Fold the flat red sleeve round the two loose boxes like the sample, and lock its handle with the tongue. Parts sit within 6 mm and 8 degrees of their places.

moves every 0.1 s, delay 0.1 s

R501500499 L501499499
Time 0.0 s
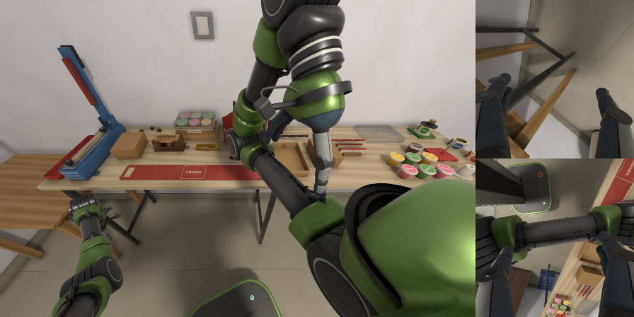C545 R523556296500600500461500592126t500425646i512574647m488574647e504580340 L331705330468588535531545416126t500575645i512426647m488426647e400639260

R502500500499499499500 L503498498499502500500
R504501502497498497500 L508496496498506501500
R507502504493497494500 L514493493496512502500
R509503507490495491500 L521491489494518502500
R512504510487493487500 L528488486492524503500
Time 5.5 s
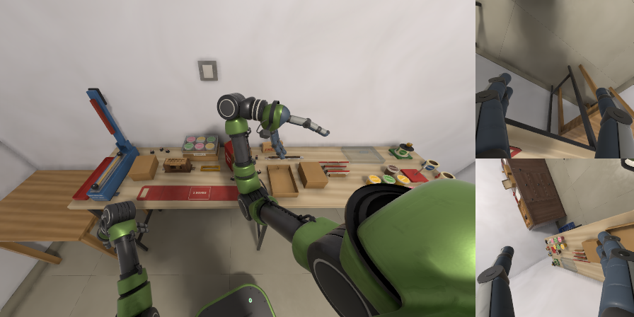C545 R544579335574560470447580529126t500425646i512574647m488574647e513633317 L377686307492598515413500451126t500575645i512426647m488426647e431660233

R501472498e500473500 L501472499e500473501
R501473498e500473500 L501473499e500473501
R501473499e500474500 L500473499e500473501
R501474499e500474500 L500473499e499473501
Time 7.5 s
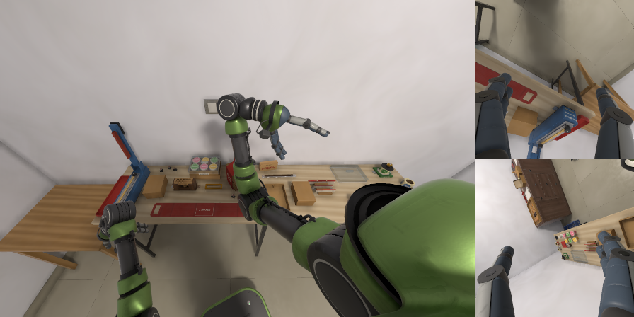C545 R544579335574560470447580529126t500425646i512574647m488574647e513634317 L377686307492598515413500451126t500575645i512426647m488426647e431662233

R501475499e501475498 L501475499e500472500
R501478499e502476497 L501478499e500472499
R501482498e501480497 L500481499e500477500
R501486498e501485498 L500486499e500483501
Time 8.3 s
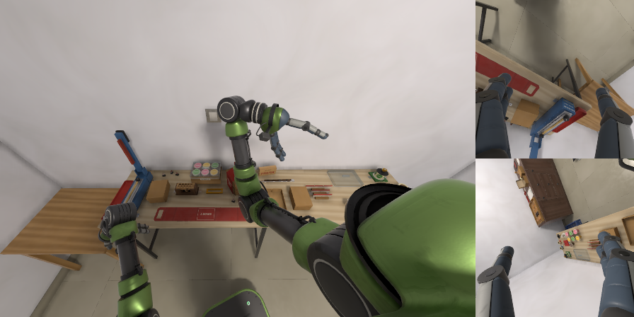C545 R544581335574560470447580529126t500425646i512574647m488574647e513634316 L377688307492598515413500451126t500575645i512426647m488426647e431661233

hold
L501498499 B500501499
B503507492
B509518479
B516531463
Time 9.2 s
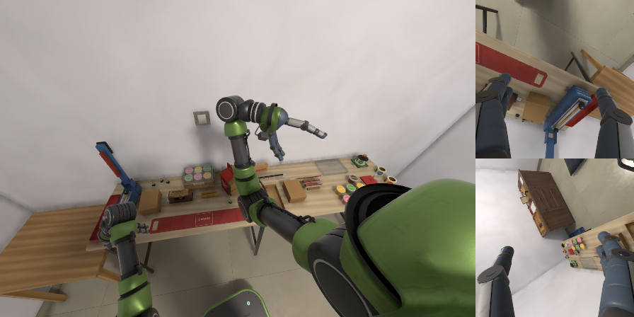C545 R543580336574560470447580529126t500425646i512574647m488574647e513634316 L376688308492598516413500451126t500575645i512426647m488426647e431661234

B528554434
B525548440
B521540450
B515529464
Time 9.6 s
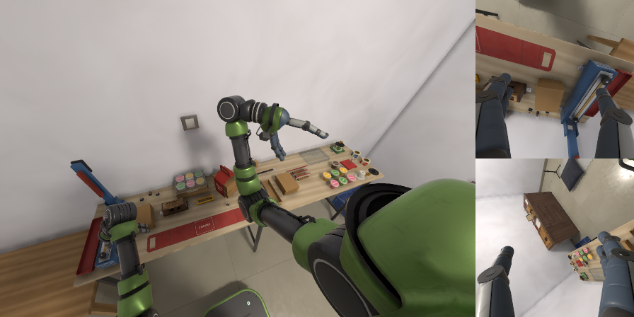C545 R545580335574560470447580529126t500425646i512574647m488574647e515634316 L378688307492598515413501451126t500575645i512426647m488426647e433661233

B508517479
hold
hold
hold
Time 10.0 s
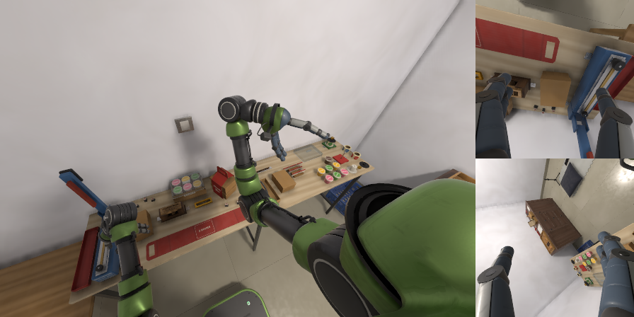C545 R545580335574560470447580529126t500425646i512574647m488574647e514634316 L378688307492598515413500451126t500575645i512426647m488426647e432661232

hold
hold
hold
hold
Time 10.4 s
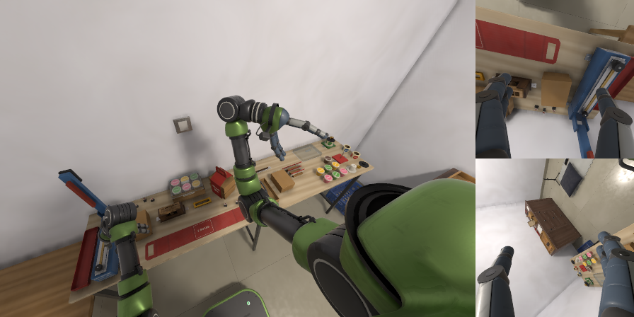C545 R544581335574560470447580529126t500425646i512574647m488574647e513634316 L377688307492598515413500451126t500575645i512426647m488426647e431661233

hold
hold
hold
hold
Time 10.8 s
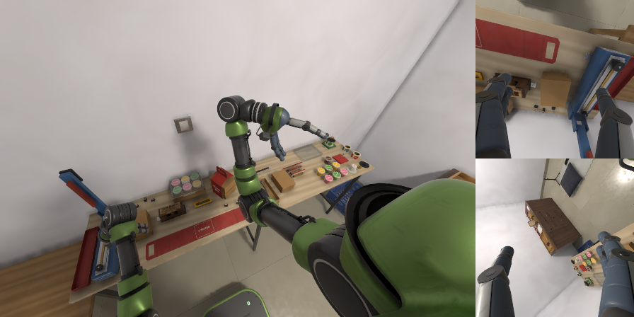C545 R544580335574560470447580529126t500425646i512574647m488574647e513634316 L377688307492598515413500451126t500575645i512426647m488426647e431661233

hold
hold
R504508504500497501500 L500501501
R508518510500494502500 L500502502
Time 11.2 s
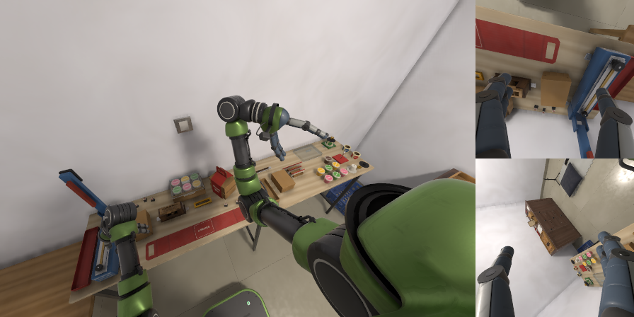C545 R544581335574560471447580529126t500425646i512574647m488574647e513634316 L377688307492598515413500451126t500575645i512426647m488426647e431661233

R514532519500490503500 L499503505
R517542525500487504500 L499504506
R519549529500486506500 L498505508499500500500
R519553531500485507500 L497507509
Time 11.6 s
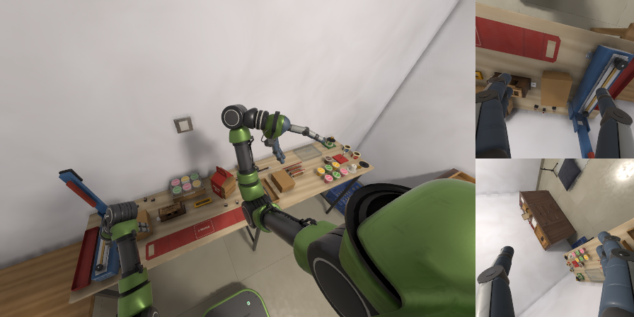C545 R548591342575562479442578523126t500425646i512574647m488574647e516639312 L376689309492598515413500451126t500575645i512426647m488426647e431660234

R518554531500485508500 L496508511
R518555531500485509500 L495509512499500500500
R517556531501485510500 L493510513499500499500
R517556532501486511500 L492511513
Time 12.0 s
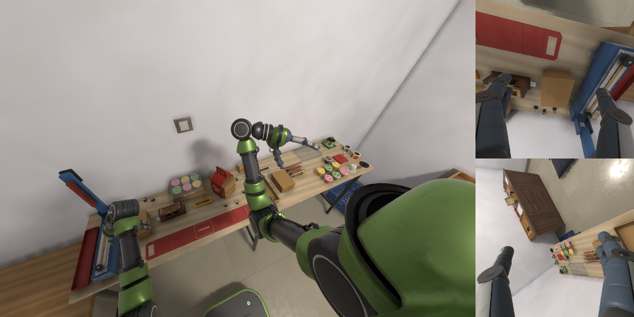C545 R555612354571570492431571510126t500425646i512574647m488574647e524647304 L375693313492599514413500451126t500575645i512426647m488426647e429659238

R516556532501487512500 L491511514499500499500
R517555532501488513500 L492512514
R517555531501488514500 L493511516499500500500
R517556531502489514500 L494512516499500500500
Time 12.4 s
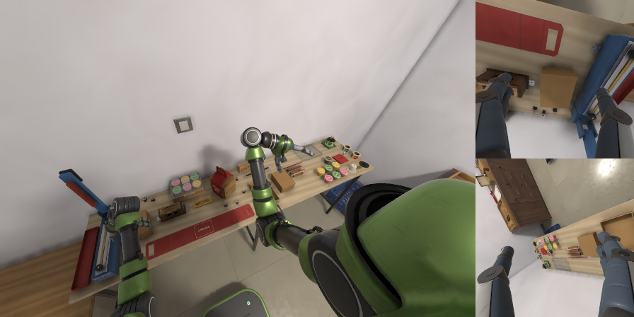C545 R560631366561579502421561500126t500425646i512574647m488574647e530651299 L372697318493599512413500451126t500575645i512426647m488426647e427657243

R516556530502490515500 L496511517499500500500
R517556530502490515500 L497511516498500499500
R516556530502490516500 L497511517
R517556530502490516500 L496511516
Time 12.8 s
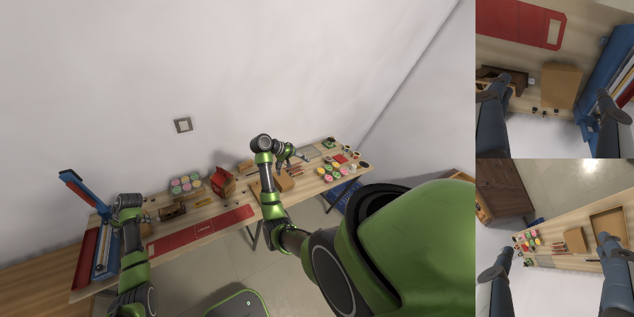C545 R566650376546588509412547492126t500425646i512574647m488574647e536653296 L370701324494599510413500451126t500575645i512426647m488426647e424654248

R516557530501491516500 L494511516499501500500
R516556530501491515500 L491511514499501500500
R516556531501491514500 L489511511
R516555532501490514500 L488510508499500499500
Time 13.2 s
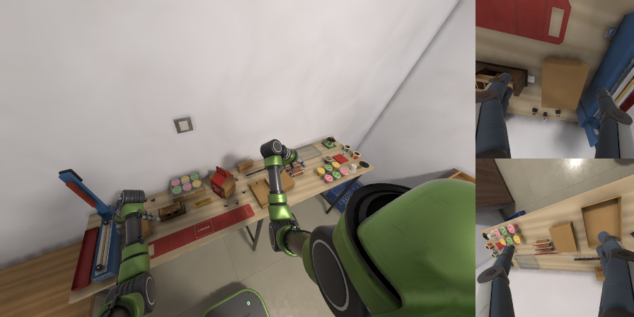C545 R570669387529595513406531483126t500425646i512574647m488574647e541654296 L368705329494599509413499452126t500575645i512426647m488426647e422651254

R515555533501490514500 L488509506
R515555534501490513500 L488508505
R515555534501490513500 L489507503
R516555533501490513500 L490506502
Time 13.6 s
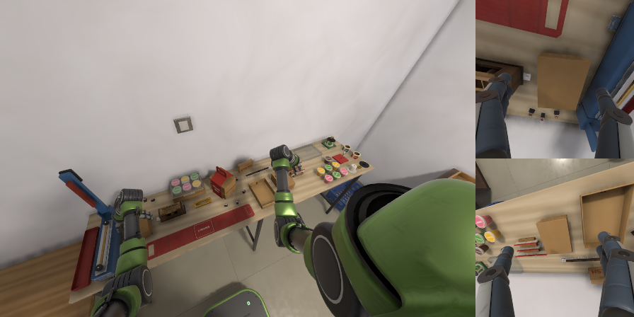C545 R575688398512598516405516473126t500425646i512574647m488574647e546652299 L364708331495600508413499451126t500575645i512426647m488426647e419649257

R516553531502490513500 L491504501500500499500
R515550527502491512500 L493504500
R512540521503493510500 L494503499
R509528515503495507500 L496502499
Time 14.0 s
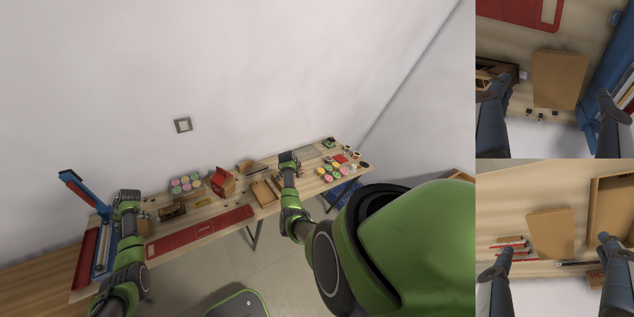C545 R579704407497599517407504464126t500425646i512574647m488574647e550649304 L361709332496600508413500451126t500575645i512426647m488426647e418648258

R506515508502497504500
hold
hold
hold
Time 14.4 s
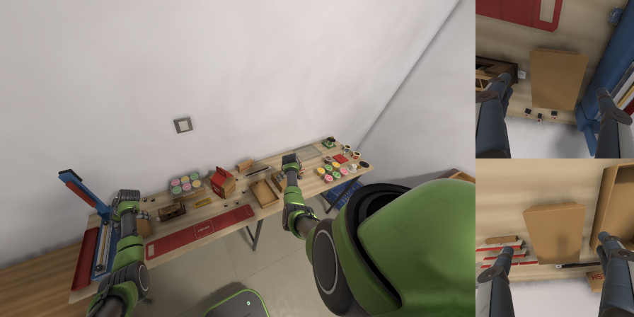C545 R581710410492598518408500461126t500425646i512574647m488574647e553646308 L361710332496600508413500451126t500575645i512426647m488426647e417647259

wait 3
R499499499 L499499498
hold
hold
R496504504t500505500i500495500m500495500 L497506502t500495500i500505500m500505500
R493510509 L495513506
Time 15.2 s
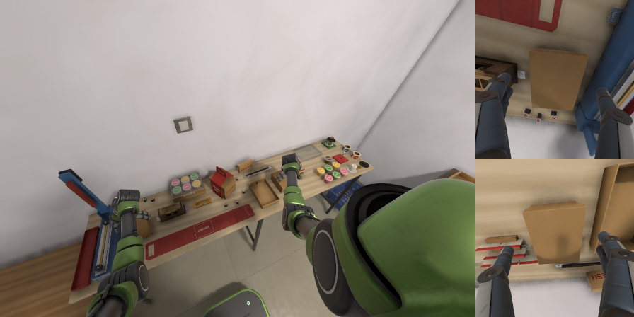C545 R581710410492598519408500461126t500425646i512574647m488574647e553646308 L360710332496600508413500451126t500575645i512426647m488426647e417647259

R491516512t500503500i500499500m500499500 L493519509t500497500i500501500m500501500
R491520512501501500500t500504501i500498501m500498501 L493522510t500496501i500503501m500503501
R493522508t500499500i500501500m500501500 L494523508t500501500i500500499m500500499
R496523503t500503501i500497501m500497501 L495523505t500497501i500504501m500504501
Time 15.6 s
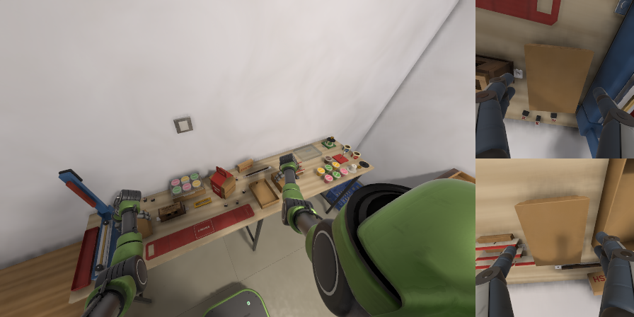C545 R578716414492598519408500461122t500431646i512570647m488570647e552642314 L358716335496600508413500451122t500570646i512430647m488430647e414643264

R499521500t500506502i500495501m500495501 L497521502t500494501i500505501m500505501
R500518499t500509502i500493501m500493501 L498517501t500490502i500507502m500507502
R500511499i500494501m500494501 L499511500t500502499i500498499m500498499
R500506498t500505501 Li500496499m500496499
